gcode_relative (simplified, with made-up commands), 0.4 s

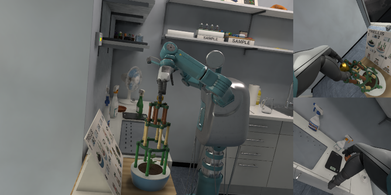R 411 -290 347, 0 0 -100, 100 0 0, 96, tips 15 -12 123, 21 106 124, 4 106 125. L 436 621 405, 0 0 -100, 5 -100 0, 22, tips 15 -21 124, 15 -73 125, 6 -43 73. Base. Camera 431 1641 607, 6 -98 -20, -99 -8 12

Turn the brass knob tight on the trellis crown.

T2 G91 G1 X-0.8 Y0.6 Z0.6 A-0.1 B0.1 C12.7 S22.0
T2 M100 (middle) -0.2 -0.3 1.5
